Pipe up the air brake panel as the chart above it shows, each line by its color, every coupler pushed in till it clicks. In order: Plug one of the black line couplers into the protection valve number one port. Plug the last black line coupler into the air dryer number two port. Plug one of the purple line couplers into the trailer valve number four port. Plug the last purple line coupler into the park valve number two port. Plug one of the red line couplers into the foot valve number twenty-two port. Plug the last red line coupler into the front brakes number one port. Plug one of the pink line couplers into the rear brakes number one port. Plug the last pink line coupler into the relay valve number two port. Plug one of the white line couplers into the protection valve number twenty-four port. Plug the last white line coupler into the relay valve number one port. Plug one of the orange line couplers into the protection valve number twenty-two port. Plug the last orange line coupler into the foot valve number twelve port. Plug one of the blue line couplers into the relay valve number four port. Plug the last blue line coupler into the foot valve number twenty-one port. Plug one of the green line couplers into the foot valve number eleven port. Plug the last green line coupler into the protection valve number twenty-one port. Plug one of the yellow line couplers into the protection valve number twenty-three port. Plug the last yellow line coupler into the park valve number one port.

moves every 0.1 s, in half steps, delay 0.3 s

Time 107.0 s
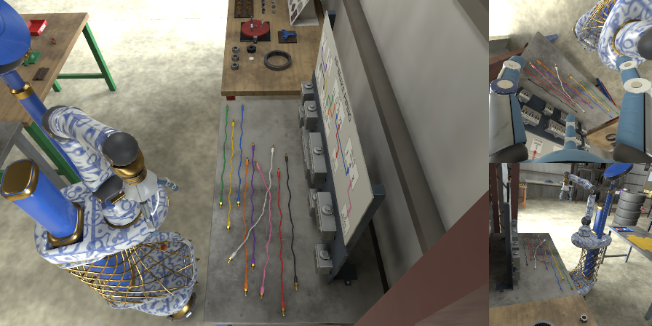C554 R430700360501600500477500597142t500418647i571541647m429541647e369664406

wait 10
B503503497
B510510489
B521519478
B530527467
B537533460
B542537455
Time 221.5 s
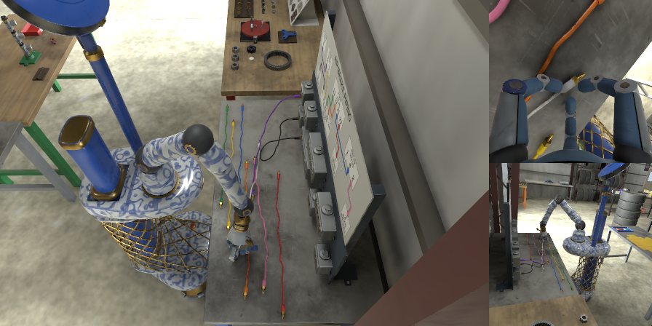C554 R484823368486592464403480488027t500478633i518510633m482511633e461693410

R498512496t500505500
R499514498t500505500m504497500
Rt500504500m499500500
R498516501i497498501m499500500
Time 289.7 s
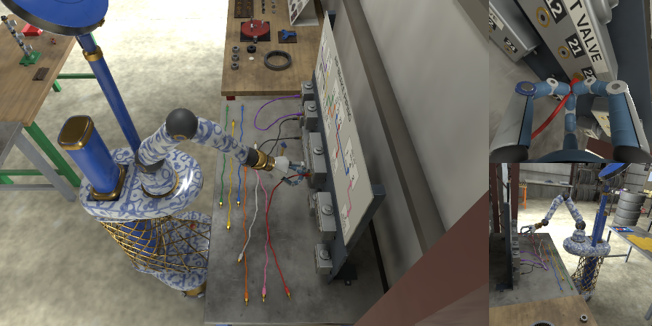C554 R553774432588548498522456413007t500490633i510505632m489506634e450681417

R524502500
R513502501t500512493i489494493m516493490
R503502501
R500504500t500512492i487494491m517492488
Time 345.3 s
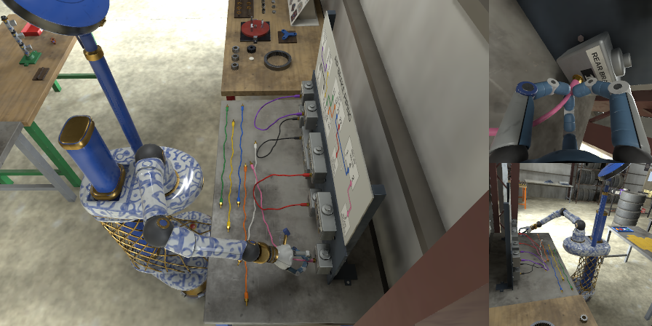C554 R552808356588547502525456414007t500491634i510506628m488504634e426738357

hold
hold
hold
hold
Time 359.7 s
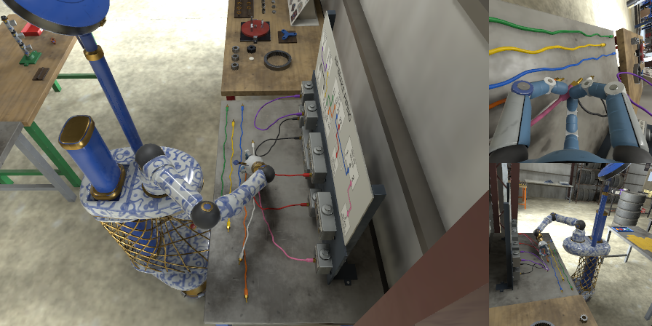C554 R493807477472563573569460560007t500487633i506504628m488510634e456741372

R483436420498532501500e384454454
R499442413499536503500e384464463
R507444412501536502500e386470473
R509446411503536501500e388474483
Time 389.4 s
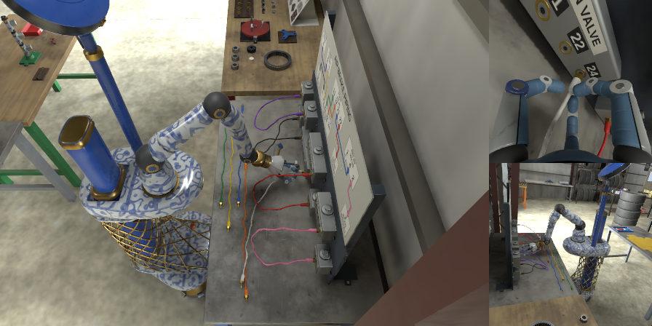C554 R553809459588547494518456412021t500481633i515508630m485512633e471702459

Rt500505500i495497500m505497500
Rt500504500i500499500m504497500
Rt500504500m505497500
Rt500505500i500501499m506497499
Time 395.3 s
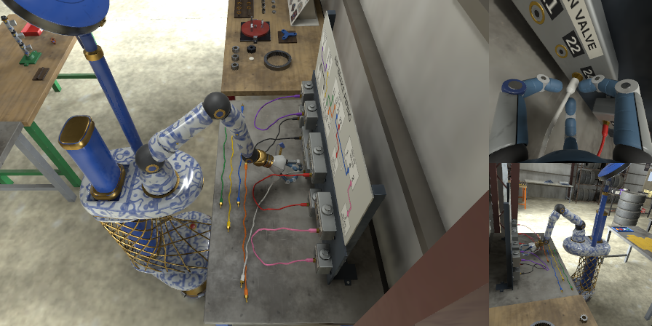C554 R555808459588547494518456412028t500478632i519511632m481511632e471702459

R449494503501500528500
R445508504501500543500
R433510507502500545500
R414502513503500536500
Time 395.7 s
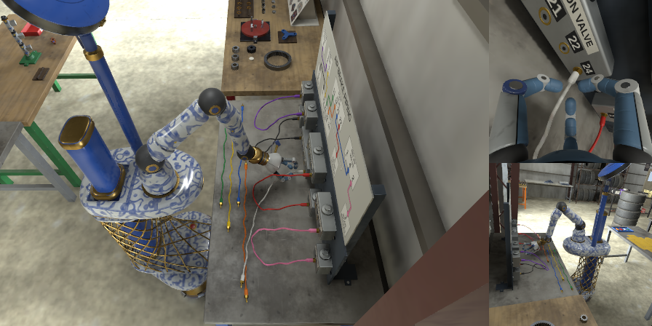C554 R545805460583556495523459412027t500478632i519510632m481511632e465694458

R400494515500500526500
R395490513501500517500
R408482505499504518500
R432470490499508529500
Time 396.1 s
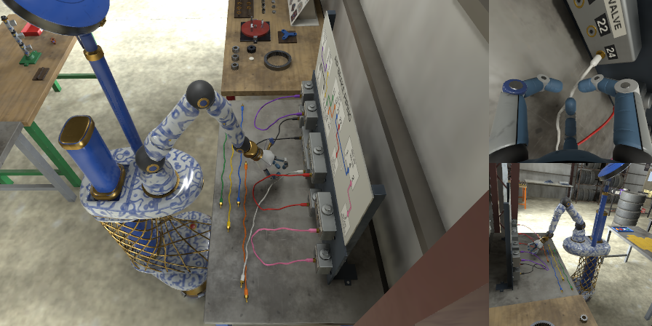C554 R527806463566575496533467411027t500478632i519510632m481511632e455684458

R452464480500512535500
R471464464505518531500
R488468453506524524500e448506575
R494474437504528518500e472516560
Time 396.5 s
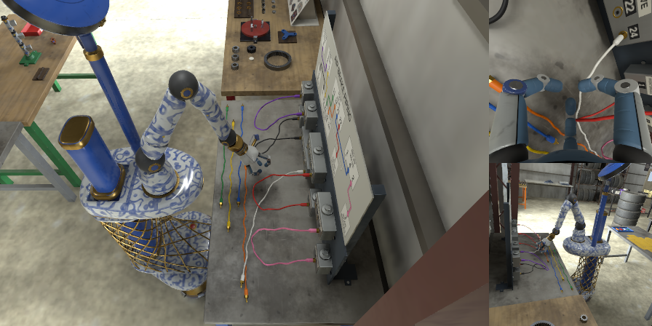C554 R510801461551586494534473410027t500478632i519510632m481511632e440676462

R491480414502536514500e493516540
R488484403501542513500e508514523
R488488396501544508500e518514512
R489492394501544506500e527516506
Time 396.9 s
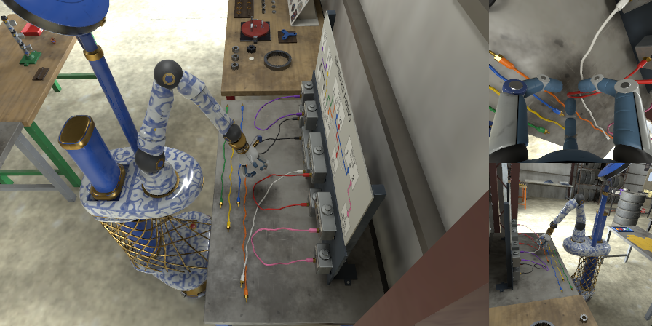C554 R507795448536593489518482403027t500478632i519510632m481511632e433677472

R487492395501544506500
R485490395502544506500
R485490395502544506500
R487490395502544506500
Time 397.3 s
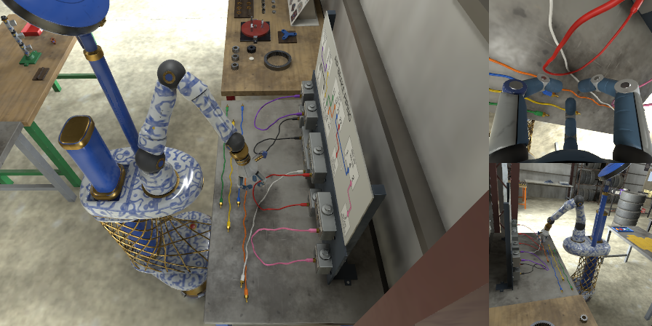C554 R504793429528594482491484402027t500478632i519510632m481511632e438680472

R485492395504544505500
R485494395504544505500
R486498397503544503500
R487506399501544502500
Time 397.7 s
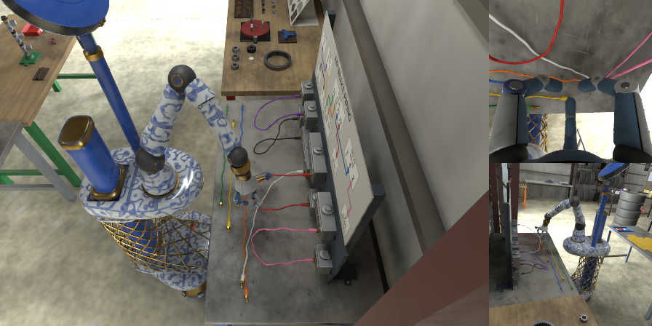C554 R500791403516596478456487411027t500478632i519510632m481511632e448683468

R487516399497542499500e564542461
R486528402495540498500e565550459
R487540405490540498500
R486548408488538498500
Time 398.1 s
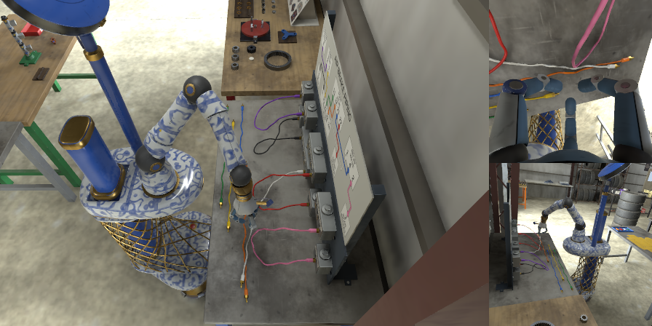C554 R496792384508597476433487427027t500478632i519510632m481511632e461691459

R486554412486536497500
R488556418484534498500
R491556430487528499500
R494554446489522500500
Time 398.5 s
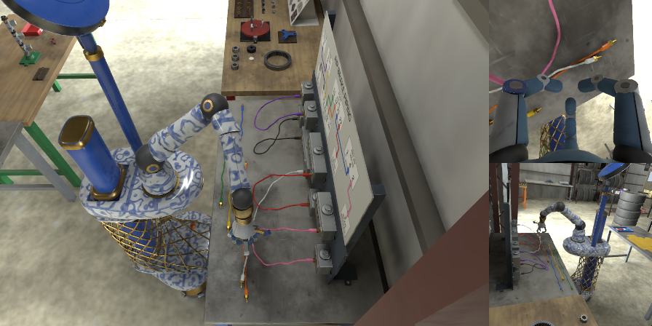C554 R493801363500595470415484450027t500478632i519510632m481511632e474704449

R495546469494514501500
R500536489
R500518500497500499500
hold
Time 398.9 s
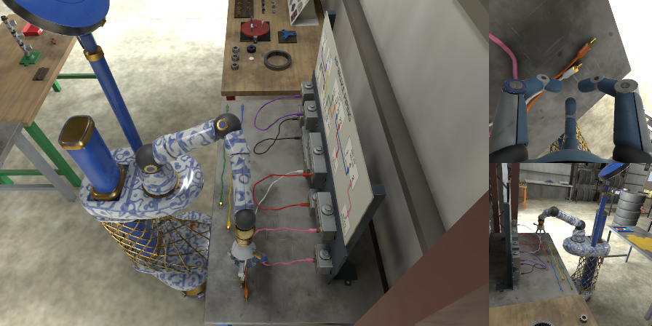C554 R490813349492593463407480470027t500478632i519510632m481511632e482717442

hold
R502500499
hold
R499502498502500499500
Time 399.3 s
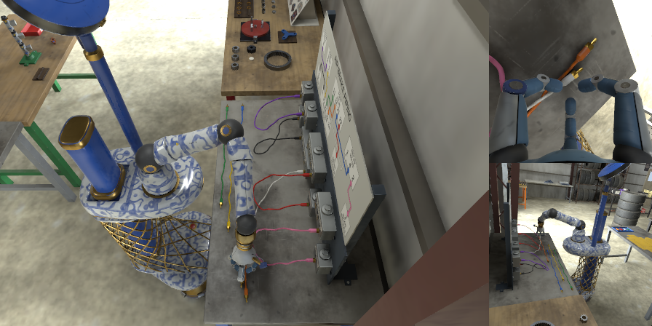C554 R490816348492592462406480471027t500478632i519510632m481511632e482718441

R499508494508500499500
R498516486514498496500
R498522479518498496500
R498524479518498496500
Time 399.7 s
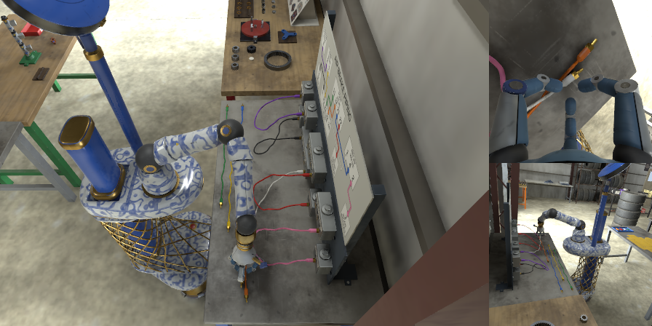C554 R490817348493593463406481471027t500478632i519510632m481511632e483718439

R495526485514500496500
R492524491508504499500
R488514497502508499500
R486504502500510500500e503506507
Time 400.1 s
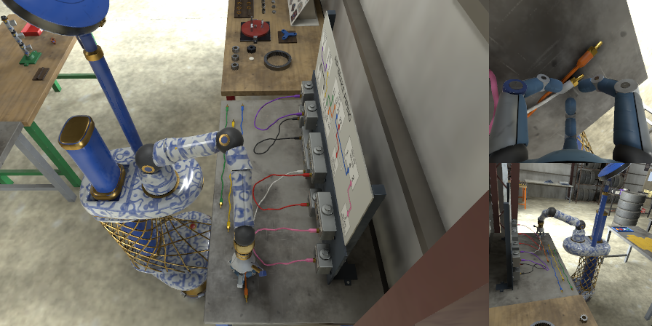C554 R490822344495596474406487468027t500478632i519510632m481511632e482719427

R482498504500512500500
R479500502500512500500
R482500504500512500500
R485498505498510501500t500501501m500500501
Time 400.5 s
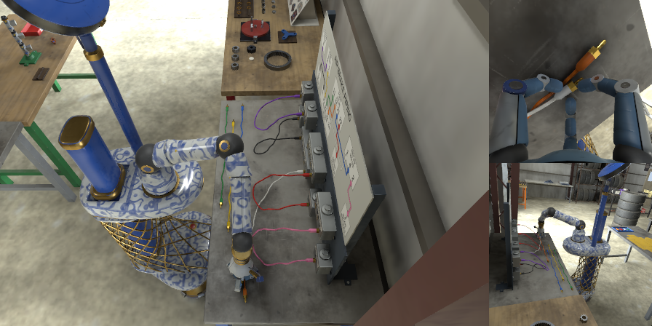C554 R487825344494597477404488473027t500478632i519510632m481511632e483721427

R491490508494508502500
R499482513490504502500
R505476517486498504500
R510474518485496506500
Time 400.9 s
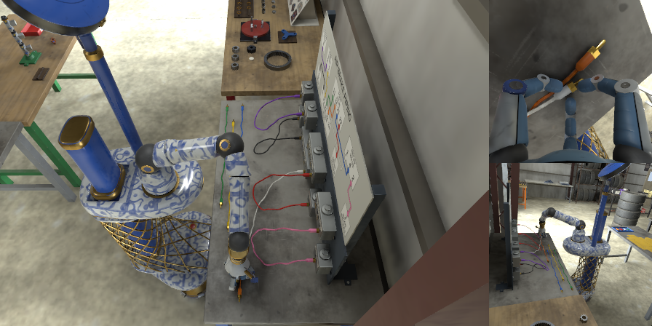C554 R483824345492597476403487481027t500479633i519510632m481511633e483720429

R510476518485498506500t500499499
R508482514486498504500
R503488507
R501496502
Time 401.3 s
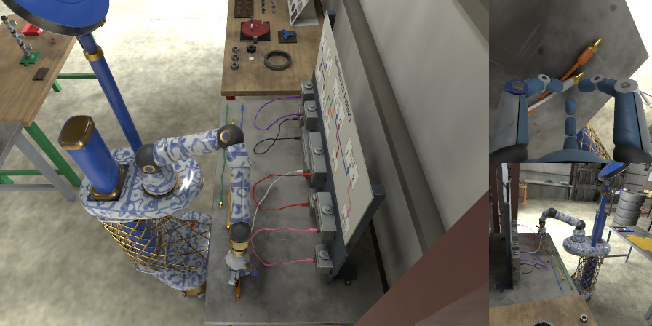C554 R485819348489594467403483482027t500479633i519510632m481511633e483719440

hold
hold
R497506493506500499500
R495510485514502496500
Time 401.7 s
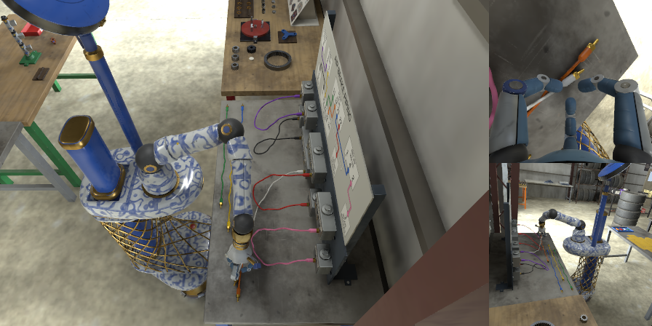C554 R486817349489592463403481482027t500478632i519510632m481511633e483720443

R494514476521504493500
R492516473525504491500
R491520475523502492500
R491520480517502495500
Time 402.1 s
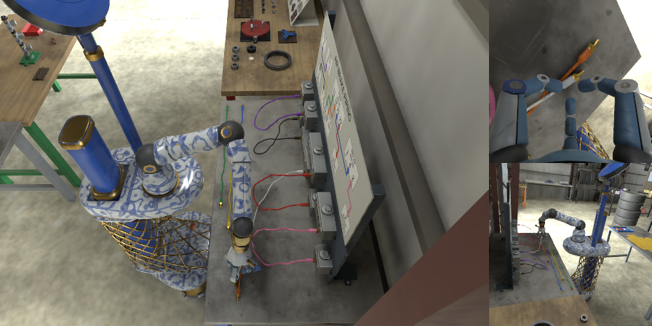C554 R485819347490595471403485482027t500478632i519510632m481511633e483718434

R490516491509506496500
R487512499504510498500
R485506505500510500500
R483500505500512500500
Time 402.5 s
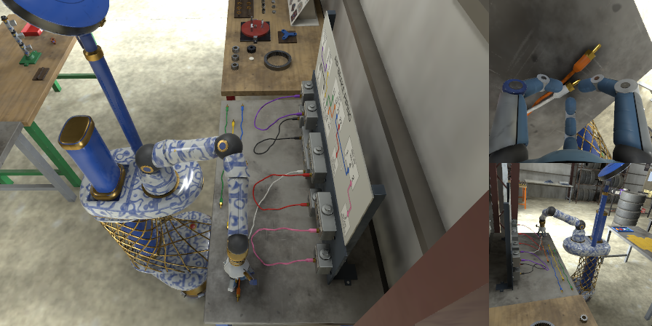C554 R483823343494598484402491483027t500478632i519510632m481511633e481719422

R481498506500512500500
R481500506500512500500
R481500506500512500500
R483498507500512500500e503502512
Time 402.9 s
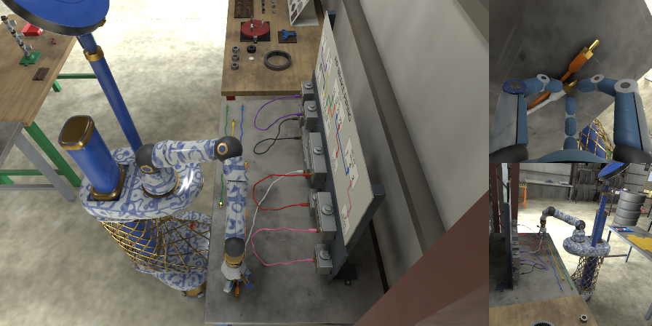C554 R480824344493599484401491491027t500478632i519510632m481511633e481719422

R489494509496508502500
R498490512491504504500
R507484517488502507500
R511482519484498509500
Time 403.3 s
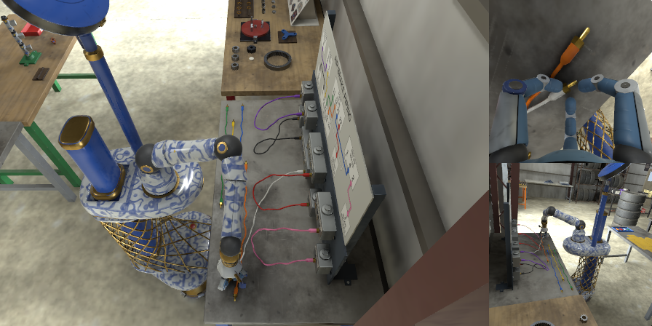C554 R476824346491598485400491500027t500478632i519510632m481511633e482719424

R514482518482496510500
R513480516484496509500
R513482516486496508500
R510488513488498507500
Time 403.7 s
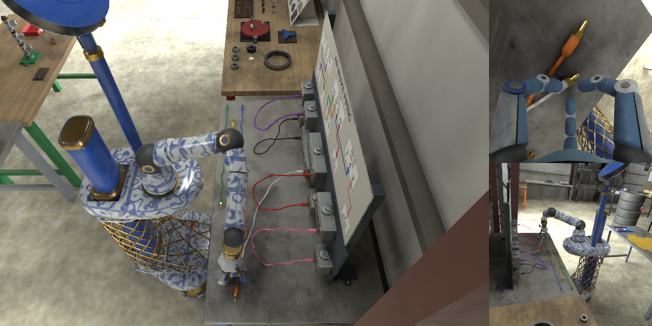C554 R477821349487596475401486501027t500478632i519510632m481511633e483720436

R506494508
hold
hold
hold
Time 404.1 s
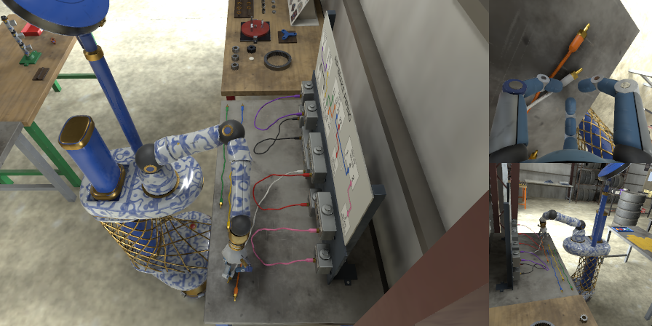C554 R480817352482592466402481500027t500478632i519510632m481511633e484722445

R497504493506500498500
R494510485513500494500
R490514478518498490500
R491518475521498489500
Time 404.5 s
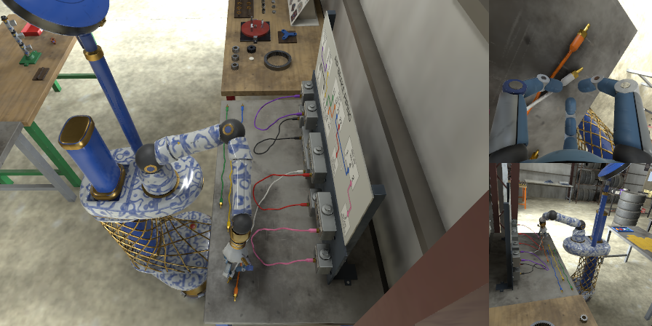C554 R480817352482592466402481500027t500478632i519510632m481511633e484722443

R491520475521500489500
R491520480518500490500
R490516491510504493500
R487512501503508497500
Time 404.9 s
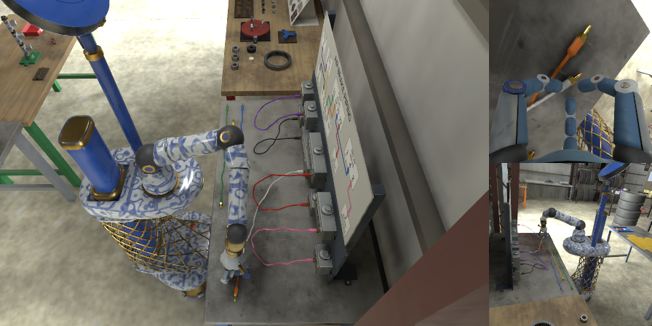C554 R478821347488597479401487497027t500478632i519510632m481511633e482718428

R485506506500510500500
R483500507500510500500
R483500507500512500500
R483500507500512500500
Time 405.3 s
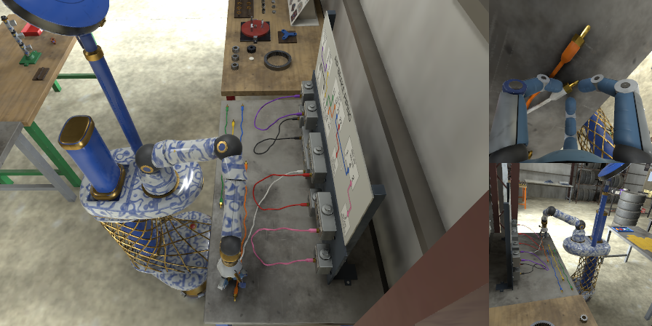C554 R476824346492599485400492500027t500478632i519510632m481511633e481718423

R484498509500512500500
R484498509498512501500
R486500508498510501500
R492500508497504503500
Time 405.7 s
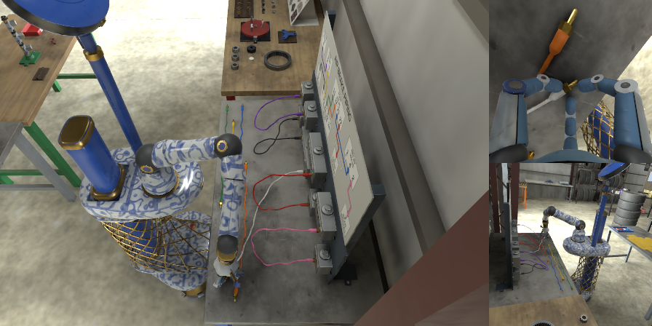C554 R472824348490599486401492510027t500478632i519510632m481511633e481718424

R500498504495500504500
R504498505493496505500
R506500504492494506500
R508500503492494506500
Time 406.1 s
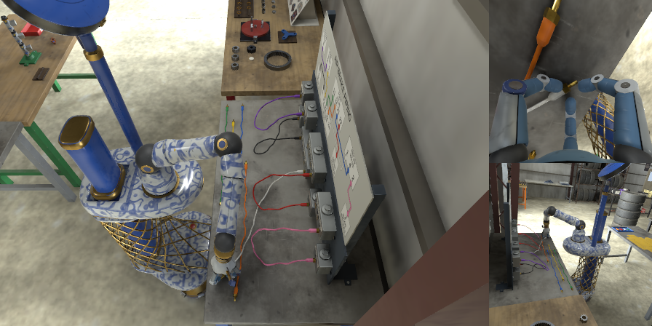C554 R470824349488598485402491514027t500478632i519510632m481511633e482718427

R508500503493496505500
R507498501493496505500
R507498501492494506500
R506500504492494506500
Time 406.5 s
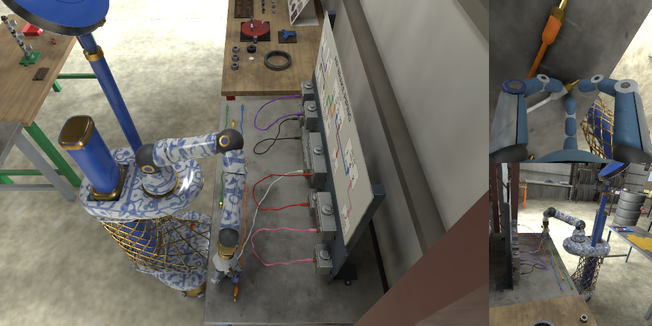C554 R472824350485597479401487511027t500478632i519510632m481511633e483720432

R506500504492494506500
R506500504492494506500
R506500504493494505500
R505502502493496503500
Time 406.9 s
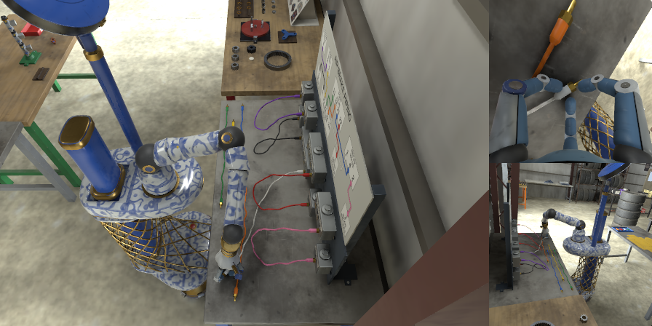C554 R473824350482595473402484508027t500478632i519510632m481511633e484722437

R504508500494498502500e505520517
R503514501t500503500i498499500m503498499
R501514502t500505500i496498500m505497499
R498514501i496498500m504497500
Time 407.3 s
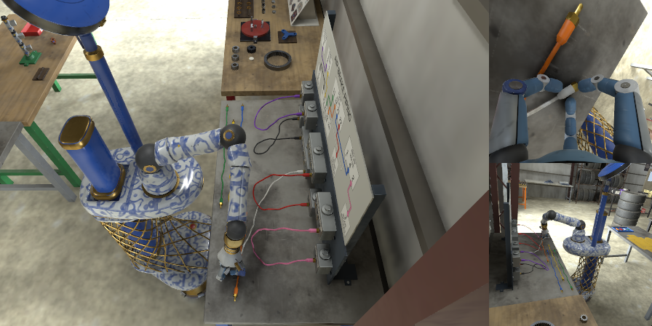C554 R474824351480592467402481506027t500478632i519510632m481511633e485725441

Rt500504501i500501500m500500501
R496514502t500504500i500501499m499500500
Rt500502500i498500499m501499499
Rt500501499i495498498m504497498
